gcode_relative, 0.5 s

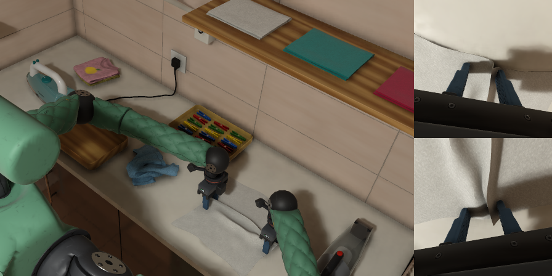R 708 -356 14, 0 0 -100, 100 -1 0, 46. L 719 -95 14, 0 0 -100, 100 -1 0, 45. Base. Camera -224 -679 1340, 61 41 -68, 62 -78 8

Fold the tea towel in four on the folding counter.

T1 G91 G1 X0.0 Y0.0 Z0.0 A-0.2 B-0.1 C0.0 S33.7
T2 G91 G1 X-0.4 Y0.5 Z0.0 A0.0 B0.0 C0.0 S34.6
